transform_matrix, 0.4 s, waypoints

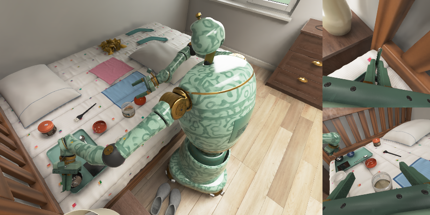R 502 213 211, 36 88 -32, 93 -38 0, 110. L 270 784 97, -58 52 -63, 67 75 0, 7. Base. Camera -158 587 923, 48 -44 -76, -65 -76 2
right matrix: 0.121 0.927 0.355 0.502 0.292 -0.375 0.880 0.213 0.949 -0.003 -0.316 0.211; gripper: 0.110
left matrix: -0.471 0.667 -0.578 0.270 0.420 0.745 0.518 0.784 0.776 0.001 -0.631 0.097; gripper: 0.007
base: 0.000 0.000 0.000

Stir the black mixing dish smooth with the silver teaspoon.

right matrix: 0.121 0.927 0.354 0.502 0.292 -0.375 0.880 0.213 0.949 -0.003 -0.316 0.211
left matrix: -0.456 0.754 -0.473 0.284 0.527 0.657 0.539 0.798 0.718 -0.004 -0.696 0.092; gripper: 0.000
